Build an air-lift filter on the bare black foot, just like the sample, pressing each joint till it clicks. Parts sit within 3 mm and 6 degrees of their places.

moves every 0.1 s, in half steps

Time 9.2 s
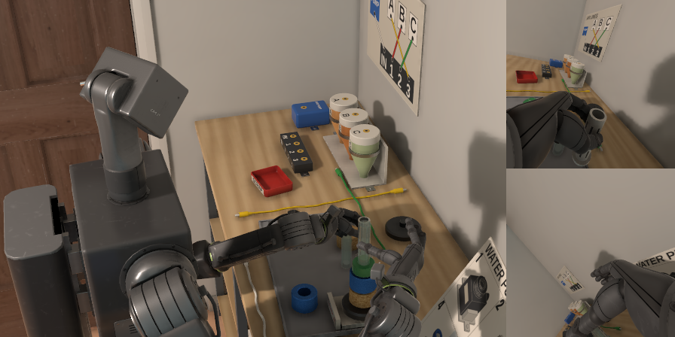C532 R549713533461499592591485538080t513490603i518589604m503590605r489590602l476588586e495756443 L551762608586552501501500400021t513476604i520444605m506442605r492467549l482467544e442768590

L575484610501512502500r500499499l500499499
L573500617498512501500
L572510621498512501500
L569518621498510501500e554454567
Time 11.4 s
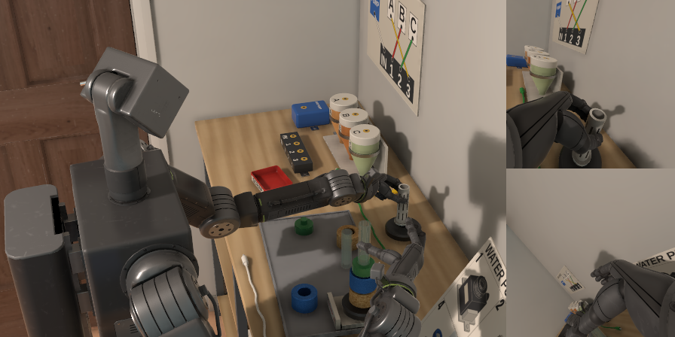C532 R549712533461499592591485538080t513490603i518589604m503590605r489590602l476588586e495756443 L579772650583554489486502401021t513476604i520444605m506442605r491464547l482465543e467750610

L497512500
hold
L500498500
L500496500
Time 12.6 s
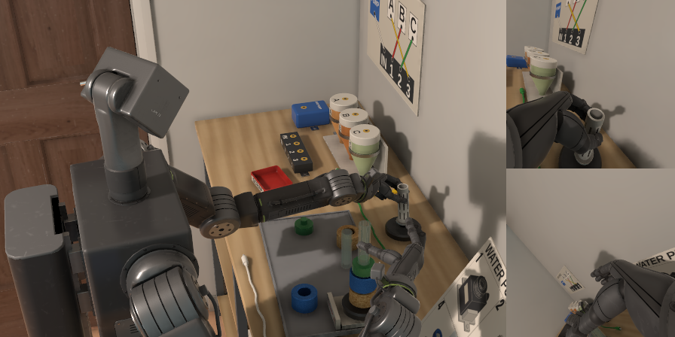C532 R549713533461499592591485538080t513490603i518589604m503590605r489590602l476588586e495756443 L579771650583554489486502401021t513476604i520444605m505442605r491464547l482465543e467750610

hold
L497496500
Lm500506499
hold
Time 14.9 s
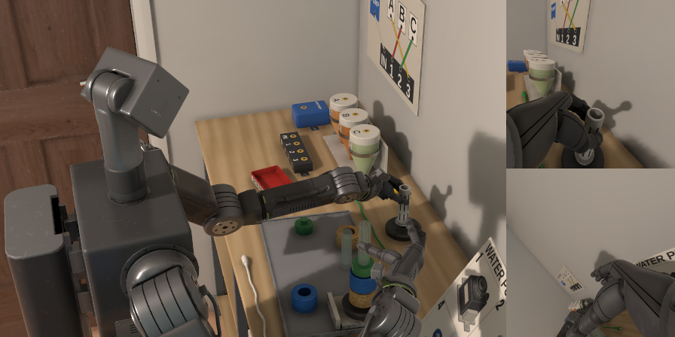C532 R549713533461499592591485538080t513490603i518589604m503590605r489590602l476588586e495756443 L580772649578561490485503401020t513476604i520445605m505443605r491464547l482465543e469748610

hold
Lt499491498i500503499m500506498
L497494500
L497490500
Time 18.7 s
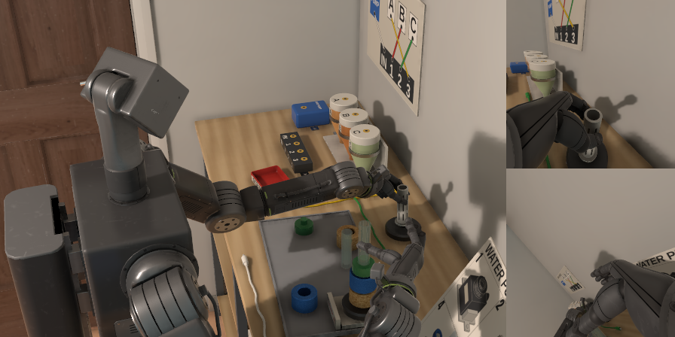C532 R549712533461499592591485538080t513490603i518589604m503590605r489590602l476588586e495756443 L579772649574567490485501401019t512476604i520446605m505442606r491464547l482465543e470747611

hold
hold
L502502499t500489496i499503499m499508497
L500500500t500487496i499504499
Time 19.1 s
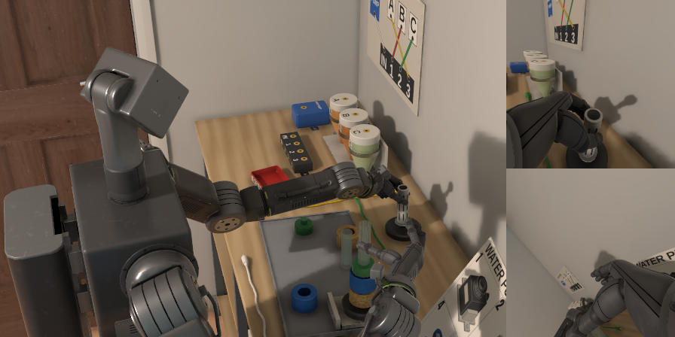C532 R549712533461499592591485538080t513490603i518589604m503590605r489590602l476588586e495756443 L579772649574567490485501401019t513476604i520446605m505443605r491464547l482465543e470747611

L500498503t500486496m499509497
L498498504
L497496503t500487496
L500496500
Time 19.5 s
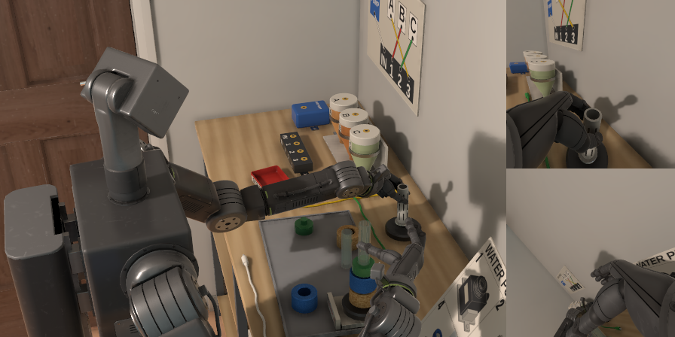C532 R549712533461499592591485538080t513490603i518589604m503590605r489590602l476588586e495756443 L579772650574567490485501401019t513475604i520446605m505443605r491464547l482465543e470746611

Lt500489497m500508498
L503496497t499492498i500502500m500506498
L502494496
L500496494
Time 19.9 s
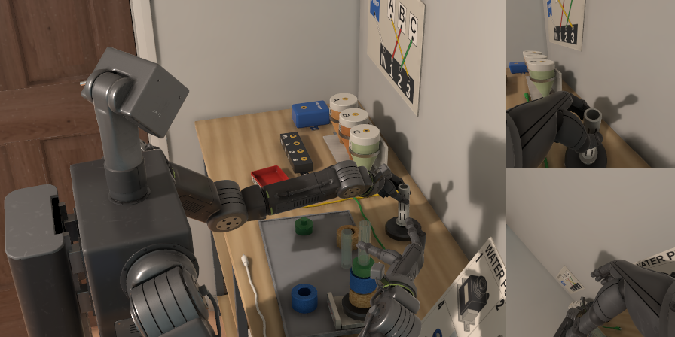C532 R549712533461499592591485538080t513490603i518589604m503590605r489590602l476588586e495756443 L580772650573567490485501401019t513476604i520446605m505442605r491464547l482465543e471746611

L499500496
hold
L499504498
L497504500
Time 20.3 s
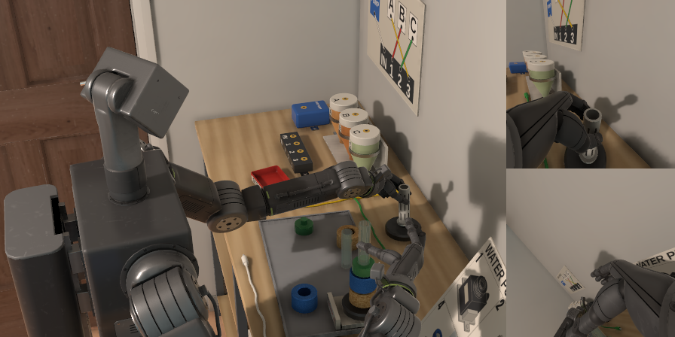C532 R549712533461499592591485538080t513490603i518589604m503590605r489590602l476588586e495756443 L580772649574567490485501401019t513476604i520446605m505442605r491464547l482465543e471746611

L497504500t500490497m500507498
Lt500489497i499503499m500508498
L496502501t500487496i499504498
L496500498m500509497
Li499504499
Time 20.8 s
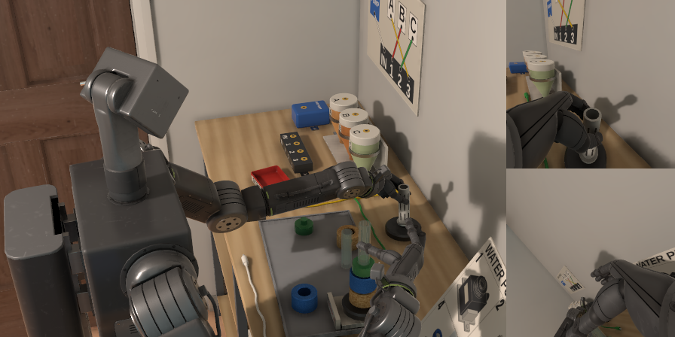C532 R549712533461499592591485538080t513490603i518589604m503590605r489590602l476588586e495756443 L580772650574567490485501401018t513475604i520446604m505442605r491464547l482465543e471746611

L495498497
L495496497
hold
Lt499489497i500503499m500508497
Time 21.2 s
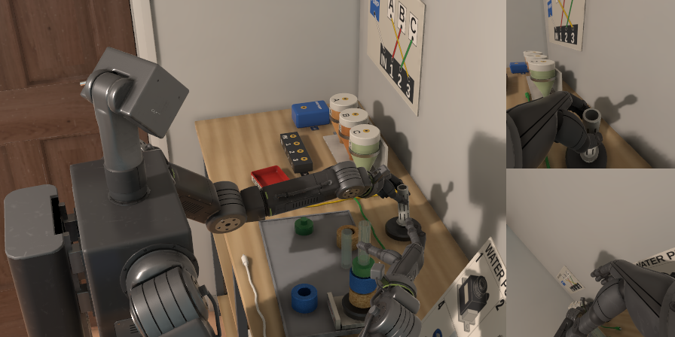C532 R549712533461499592591485538080t513490603i518589604m503590605r489590602l476588586e495756443 L579772649574567490485501401018t513475604i520446605m505442605r491464547l482465543e470747611

L494496500t499492498i500502500m500507498
hold
L496500501
L497502500t500491498
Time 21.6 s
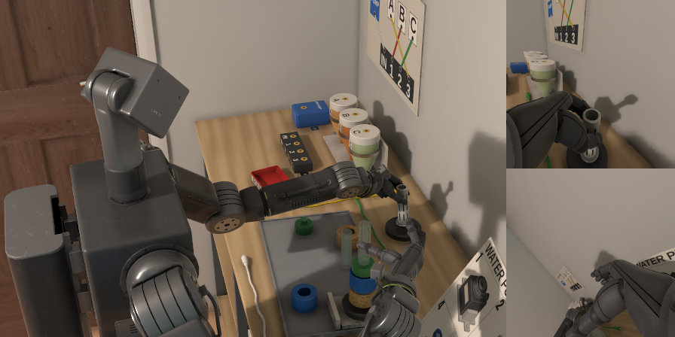C532 R549712533461499592591485538080t513490603i518589604m503590605r489590602l476588586e495756443 L579772649574567490485501401019t512476604i520446605m505442605r491464547l482465543e470747611

hold
L499504498
hold
Lt500489497
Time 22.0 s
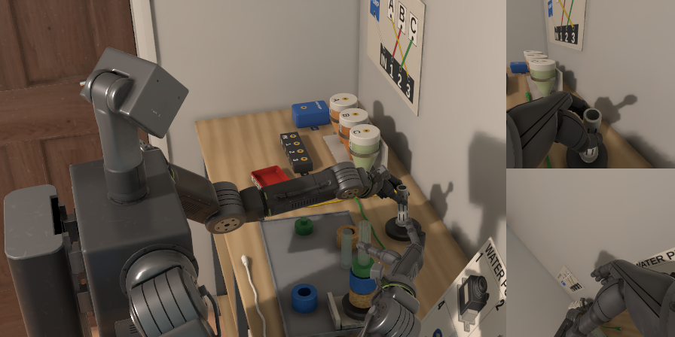C532 R549712533461499592591485538080t513490603i518589604m503590605r489590602l476588586e495756443 L579772649574567490485501401019t513476604i520446605m506442605r491464547l482465543e470747611

L500500500t500488496i499503498m499508497
L498498501t500486496i499504499m499509497
L497498503
Lt500487496
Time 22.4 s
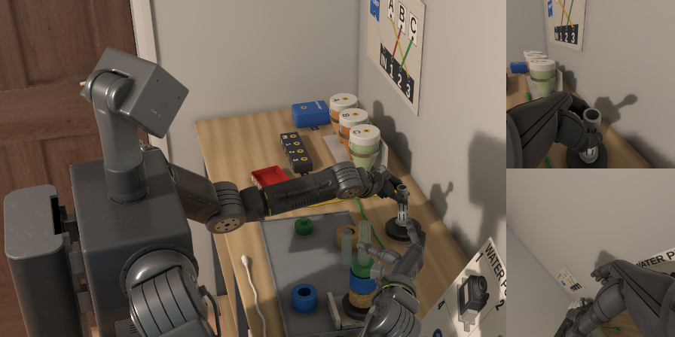C532 R549713533461499592591485538080t513490603i518589604m503590605r489590602l476588586e495756443 L579772649574567490485501401018t513475604i520446605m505443605r491464547l482465543e470747611

L495496504i500504499
L497496503
L500496503t499489497i500503499m500508498
L501494502t499492498i500502499m500507498
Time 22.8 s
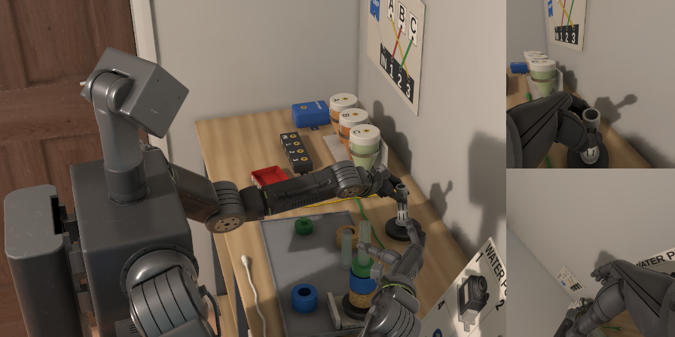C532 R549712533461499592591485538080t513490603i518589604m503590605r489590602l476588586e495756443 L579772650574567490485501401018t513475604i520446605m505442605r491464547l482465543e470747611

L501496502
L500498500
L499502498i499501500
L499504498
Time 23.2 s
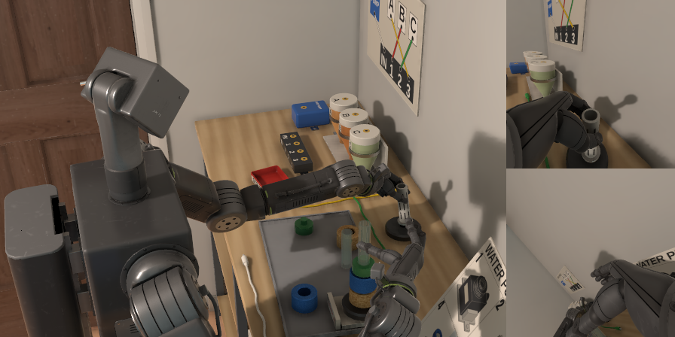C532 R549712533461499592591485538080t513490603i518589604m503590605r489590602l476588586e495756443 L579771650574567490485501401019t512475604i520446605m505442606r491464547l482465543e470746611

L499506498
hold
L496504498t500489497i500504499m500508497
L496502498t500488496m500509497
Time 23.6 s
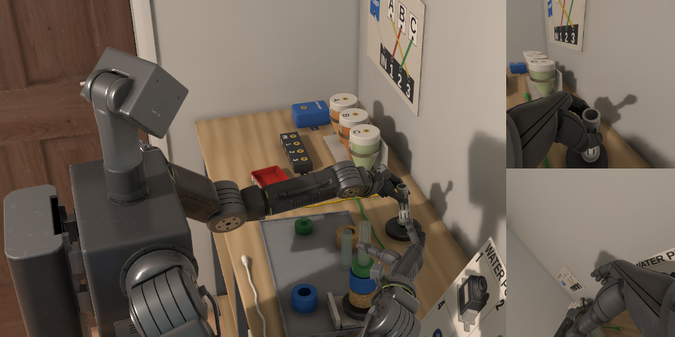C532 R549712533461499592591485538080t513490603i518589604m503590605r489590602l476588586e495756443 L580772650574567490485501401019t513475604i520446605m505442605r491464547l482465543e471746611

L497498500t500487496
L500500500t499487496
L501498502
L502496499
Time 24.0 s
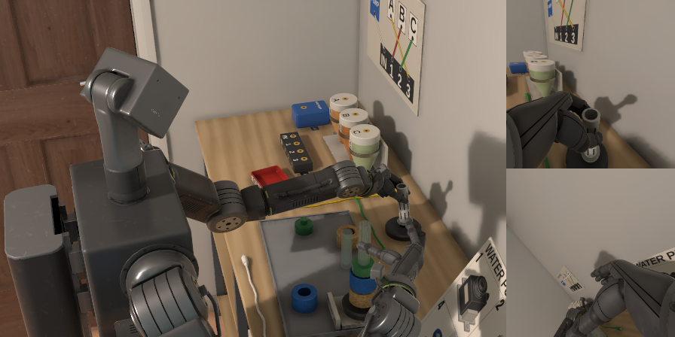C532 R549712533461499592591485538080t513490603i518589604m503590605r489590602l476588586e495756443 L580772650574567490485501401018t513475604i520446605m505442605r491464547l482465543e471746611

L500498497
L502496496t499492498i499502500m500507498
L500496494
Li499502499
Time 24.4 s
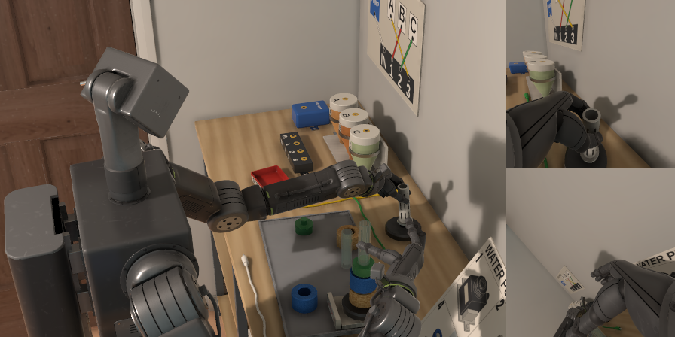C532 R549712533461499592591485538080t513490603i518589604m503590605r489590602l476588586e495756443 L580772650574567490485501401019t513475604i520446605m505442605r491464547l482465543e471746611

L499500496
L499502498
L499504498
L499504498
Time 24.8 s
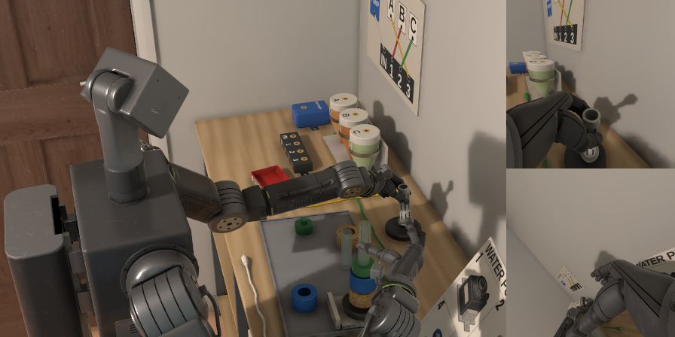C532 R549712533461499592591485538080t513490603i518589604m503590605r489590602l476588586e495756443 L580772650574567490485501401019t512475604i520446605m505442605r491464547l482465543e471746610

L497504500
L497504503t500489497i500503499m500508497
L497500503t500487496m499509497
L499498498i500504499
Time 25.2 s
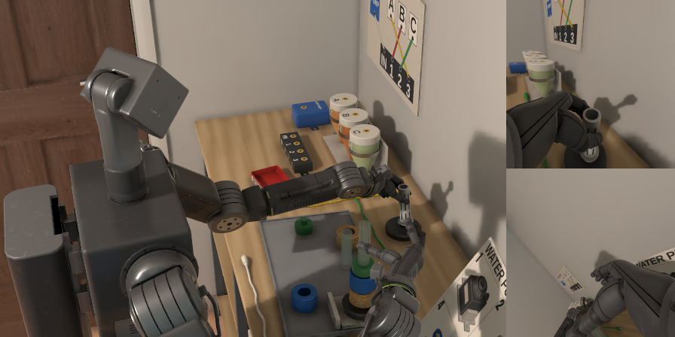C532 R549712533461499592591485538080t513490603i518589604m503590605r489590602l476588586e495756443 L580772650574567490485501401018t513475604i520446605m506443605r491464547l482465543e471746610

L496500498
hold
L496502498m500509497
L497504500
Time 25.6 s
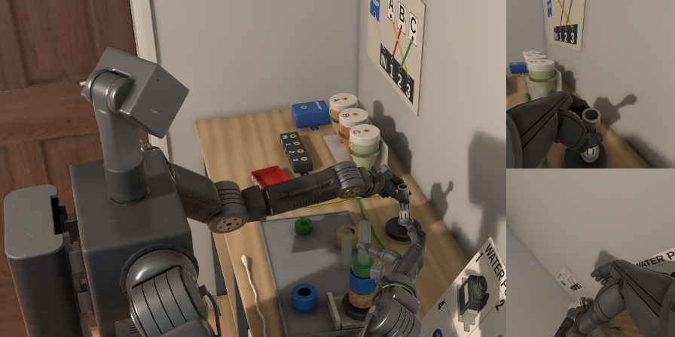C532 R549712533461499592591485538080t513490603i518589604m503590605r489590602l476588586e495756443 L580772650574567490485501401018t513475604i520447605m505443605r491464547l482465543e471746610

hold
L499504498
L499502496
hold
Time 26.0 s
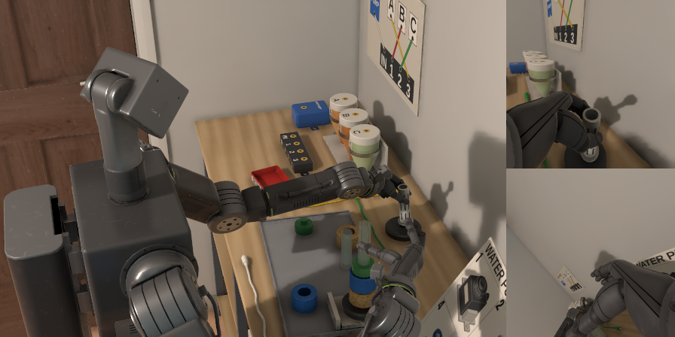C532 R549712533461499592591485538080t513490603i518589604m503590605r489590602l476588586e495756443 L580772649574567490485501401018t513475604i520447605m505443605r491464547l482465543e471746610

L497502500
hold
hold
hold
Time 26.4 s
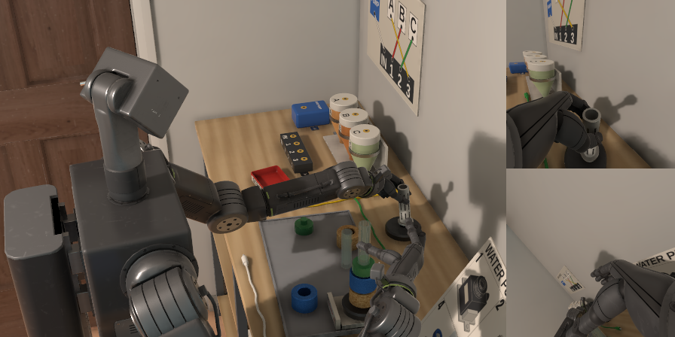C532 R549712533461499592591485538080t513490603i518589604m503590605r489590602l476588586e495756443 L580772650574567490485501401018t513475604i520447605m505443605r491464547l482465543e471746610

hold
L496500495
L496498493
hold
L496498495
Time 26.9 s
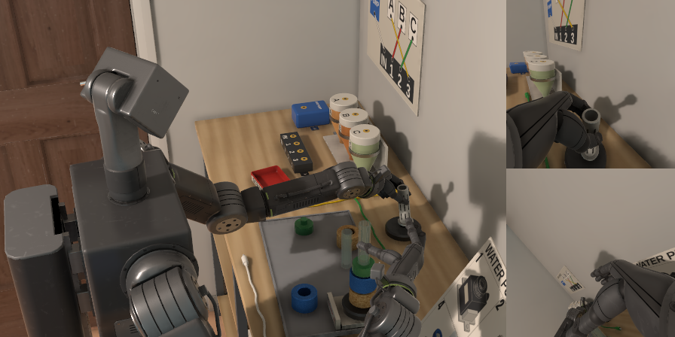C532 R549712533461499592591485538080t513490603i518589604m503590605r489590602l476588586e495756443 L580772649574567490485501401018t513475604i520447605m505442605r491464547l482465543e471747610

L496496498
Lt499491498i499501500m500507498
L494494500t499492498
L494496500
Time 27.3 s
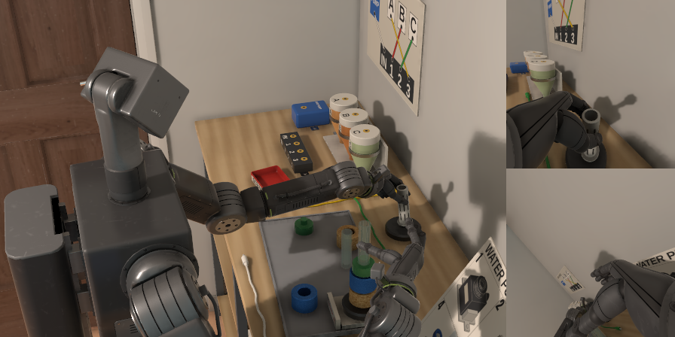C532 R549712533461499592591485538080t513490603i518589604m503590605r489590602l476588586e495756443 L579771649573567490485501401019t512475604i520446605m506442605r491464547l482465543e470747610

L496498498
L496502498
hold
L499504498
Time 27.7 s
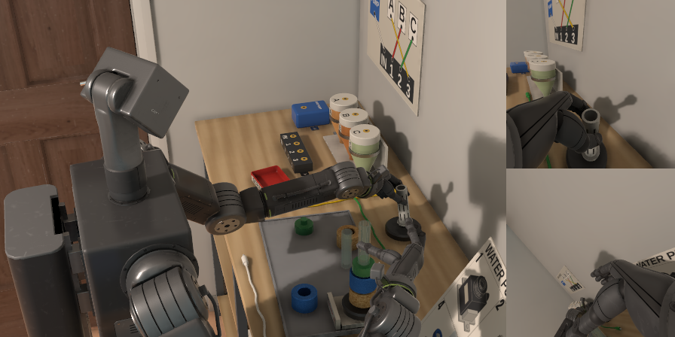C532 R549712533461499592591485538080t513490603i518589604m503590605r489590602l476588586e495756443 L579772649574567490485501401019t512475604i520446605m506442605r491464547l482465543e470747610

L499504498
Lt501490497
L498502501t501489496i500503499m499508497
L498500501t501487496m499509497
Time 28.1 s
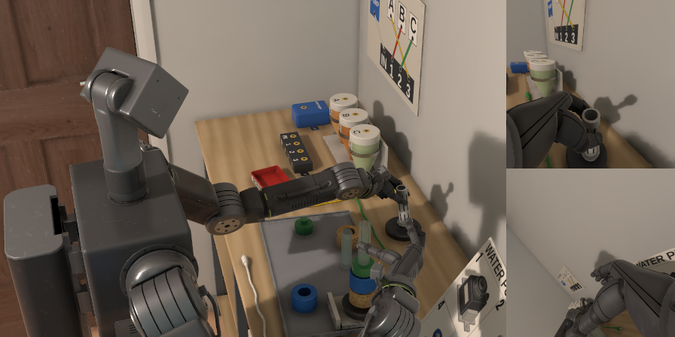C532 R549712533461499592591485538080t513490603i518589604m503590605r489590602l476588586e495756443 L579772649574567490485501401018t513475604i520446605m505442605r491464547l482465543e470747610

L497498503t500487496
L496498501i499503499
L494496502
hold
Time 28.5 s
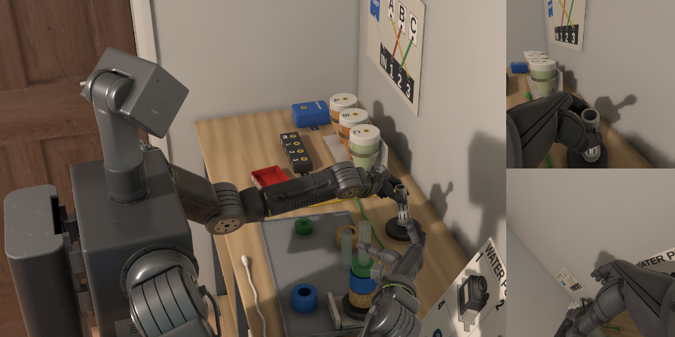C532 R549712533461499592591485538080t513490603i518589604m503590605r489590602l476588586e495756443 L579772649574567490485501401018t513475604i519446605m505442605r491464547l482465543e470747610

Lt500489497i500502499
L498496501t499492498i500501500m500507498
L498496501
L498498501
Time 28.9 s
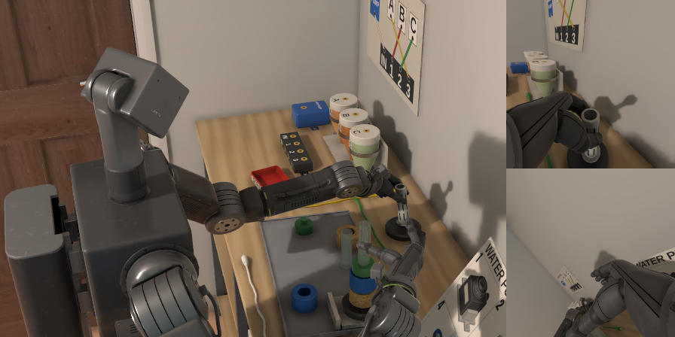C532 R549712533461499592591485538080t513490603i518589604m503590605r489590602l476588586e495756443 L579771650574567490485501401019t512475604i520446605m505442605r491464547l482465543e470747611

L498500501
L497502500
L499502498
L499504498
hold
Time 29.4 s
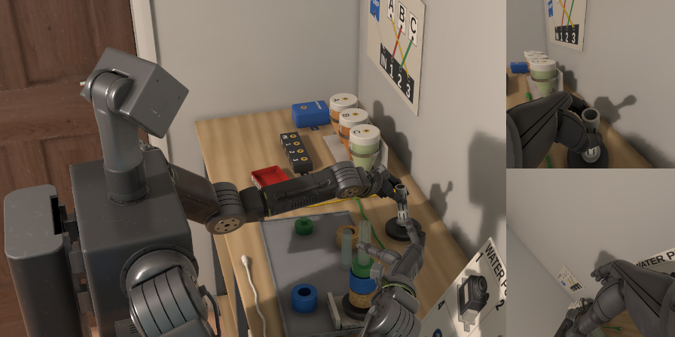C532 R549712533461499592591485538080t513490603i518589604m503590605r489590602l476588586e495756443 L579772650574567490485501401019t513475604i520446605m505442605r491464547l482465543e470747610

L497502500t500490497i500503499m500508497
Lt500488497m500509497
L497500500t500487496i499504499
L498498501i499503499
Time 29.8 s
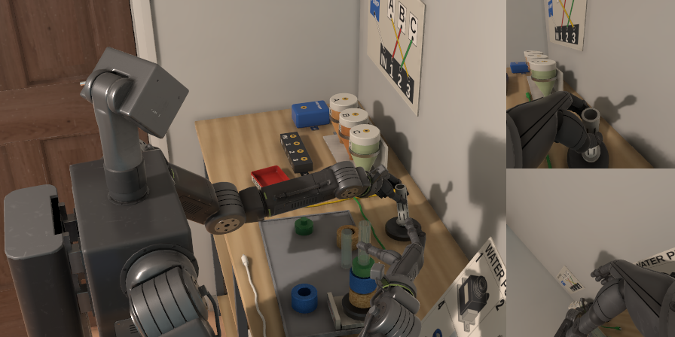C532 R549712533461499592591485538080t513490603i518589604m503590605r489590602l476588586e495756443 L579772650574567490485501401018t513475604i520446605m506442605r491464547l482465543e470747610

L498500501m499509497
L498502501
Lt499489497
L500504500t499488496
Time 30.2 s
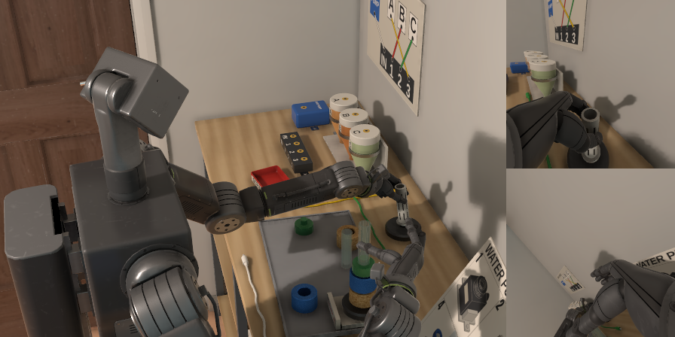C532 R549712533461499592591485538080t513490603i518589604m503590605r489590602l476588586e495756443 L579772650574567490485501401018t513475604i520446605m505442605r491464547l482465543e470747611

L497504500
L498500501
L498500501
hold
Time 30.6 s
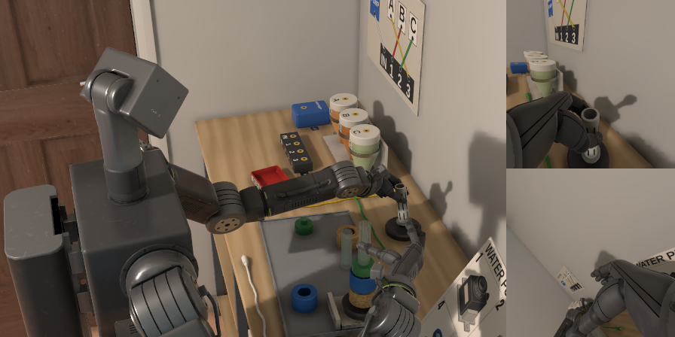C532 R549712533461499592591485538080t513490603i518589604m503590605r489590602l476588586e495756443 L579772650574567490485501401018t513475604i520446605m505442605r491464547l482465543e470747611

L500504500
hold
hold
hold
L498500501
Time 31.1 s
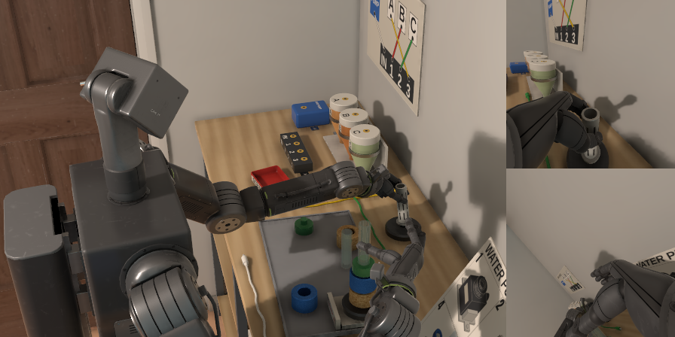C532 R549712533461499592591485538080t513490603i518589604m503590605r489590602l476588586e495756443 L579772650574567490485501401018t513475604i520446605m505442605r491464547l482465543e470747610

hold
L498502501
hold
L500504500
L499504498t497488497
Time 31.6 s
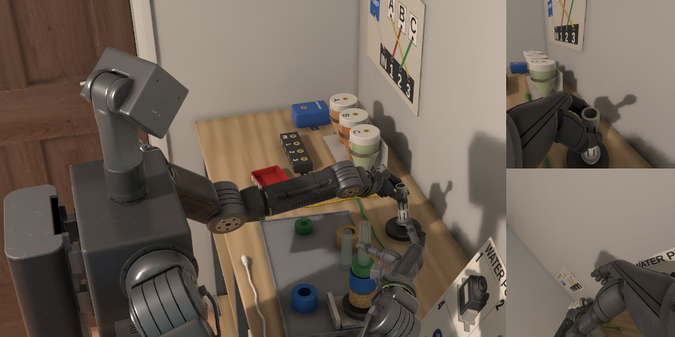C532 R549712533461499592591485538080t513490603i518589604m503590605r489590602l476588586e495756443 L579772650574567490485501401018t513474604i520446605m505442605r491464547l482465543e471747610

L500502500
L500500500
hold
L500502500
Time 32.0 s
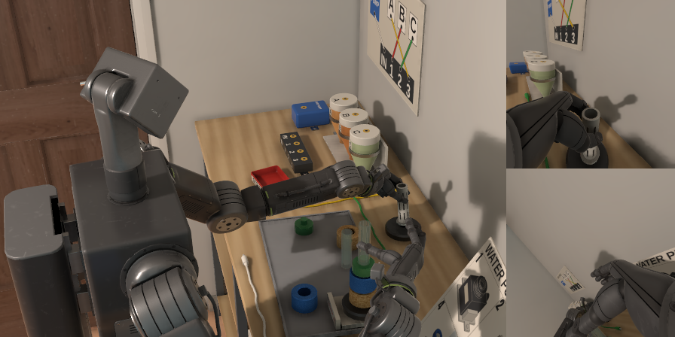C532 R549712533461499592591485538080t513490603i518589604m503590605r489590602l476588586e495756443 L580772651574567490485501401018t513475604i519446605m505443605r491464547l482465543e471746610

hold
L497504500t498490496i500503499
Lt499492498i500501500m500507498
L496502498t500492498
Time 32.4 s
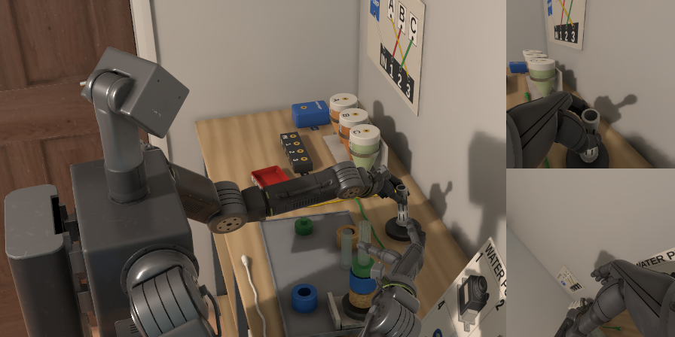C532 R549712533461499592591485538080t513490603i518589604m503590605r489590602l476588586e495756443 L580773651574567490485501401018t511475604i520447605m505442605r491464547l482465543e471746610

L499502498
L499504498
L499504498
L499504498
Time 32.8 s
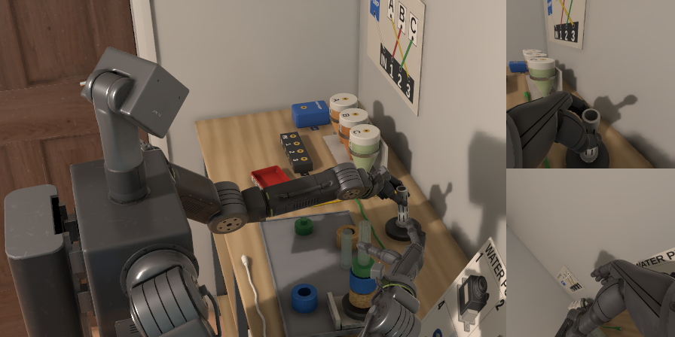C532 R549712533461499592591485538080t513490603i518589604m503590605r489590602l476588586e495756443 L580774651574567490485501401019t511475604i520446605m505442605r491464547l482465543e471746610

L497504500
L497504500
L497504500498502501500
L497504497t501491498
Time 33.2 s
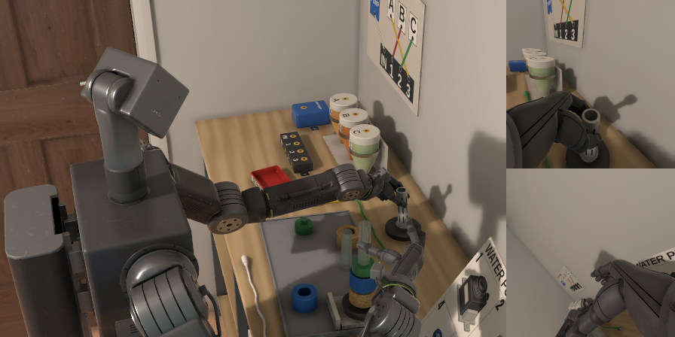C532 R549712533461499592591485538080t513490603i518589604m503590605r489590602l476588586e495756443 L580775651573567489485501401019t511475604i520446605m505442605r491464547l482465543e471747610

L499504498
L497504500499500498500
L497506500
Lt501490497i500502499m500508497
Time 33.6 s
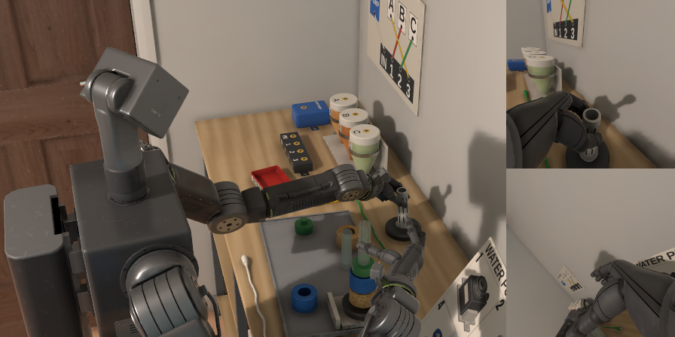C532 R549712533461499592591485538080t513490603i518589604m503590605r489590602l476588586e495756443 L580775651574567489485500401019t512475604i520446605m505442605r491464547l482465543e471746610

L499506498t501488496i500503499m500509497
L499506498t500487496m500510497
hold
L497502500
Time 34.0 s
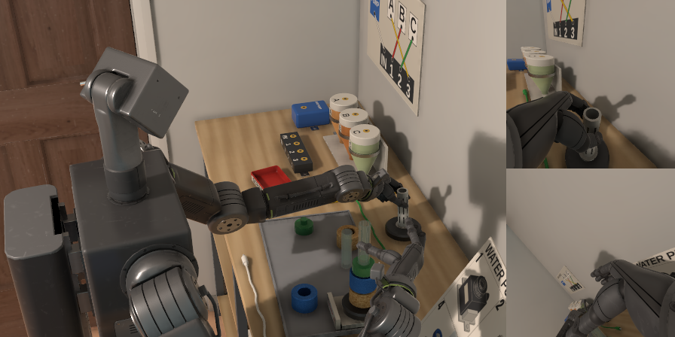C532 R549712533461499592591485538080t513490603i518589604m503590605r489590602l476588586e495756443 L580775651574567489485500401018t513475604i520446605m506442605r491464547l482465543e471746610

L497502500501500502500
hold
L497498500500500500500
hold
hold
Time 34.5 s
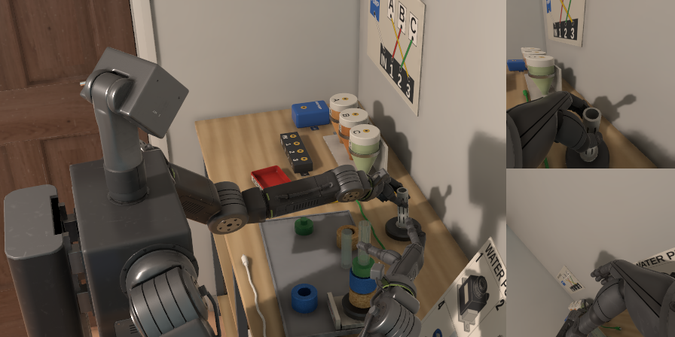C532 R549712533461499592591485538080t513490603i518589604m503590605r489590602l476588586e495756443 L580775651574567489485500401018t513475604i520446605m506442605r491464547l482465543e471746610

hold
hold
L500504494t500485495i499505499m499512496
L501508492t502475490i498510497m498516493
L502514490t502473488i498511496m498517492
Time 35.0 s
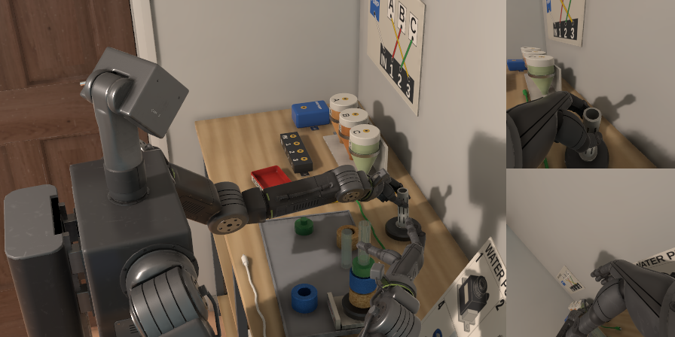C532 R549712533461499592591485538080t513490603i518589604m503590605r489590602l476588586e495756443 L580775650574567489485500401017t513474604i520447605m506442605r491464547l482465543e471747610

L499520493i498511496m499518492
L499524496t502473488m500518493
L497528497
hold
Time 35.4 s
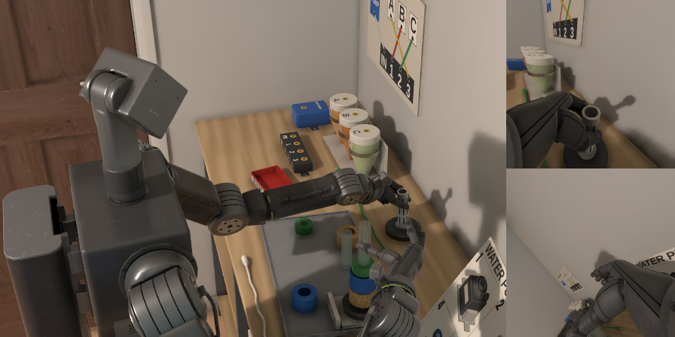C532 R549712533461499592591484538080t513490603i518589604m503590605r489590602l476588586e495756443 L580777650574566489484501401015t515472603i520448604m506442605r491464547l482465543e472747609

L496522498
Lt498488495i499508498m498515494
L493504501t499488495i499510496
Li498510496
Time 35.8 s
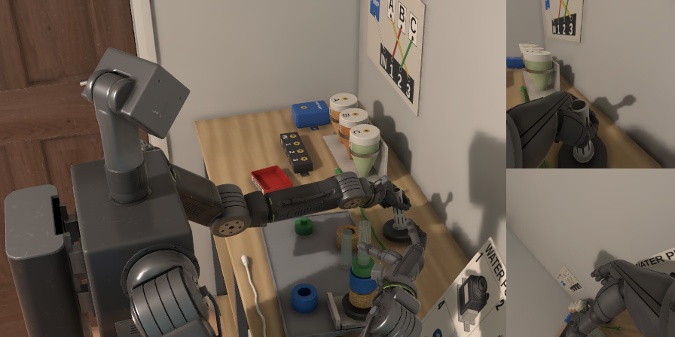C532 R549713533461499592591485538080t513490603i518589604m503590605r489590602l476588586e495756443 L581779649574567489484501401000t514462600i519455603m504452603r491464547l482465543e472747608

Lt500484493i498509496m501511495
Lt500483492
L496504501t501480490i499511496m500512494
L496508501t501479489i499512495
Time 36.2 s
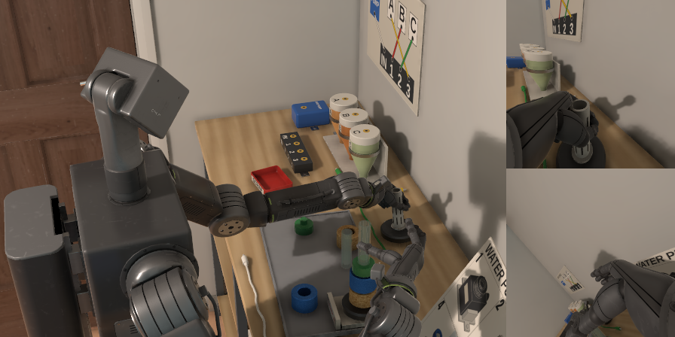C532 R549712533461499592591485538080t513490603i518589604m503590605r489590602l476588586e495756443 L581779649574567489484500401000t514462601i518455603m505454603r491464547l482465543e472747608

Li498513494m499512494
L494508502m502513492
hold
Lt501477488m499511494
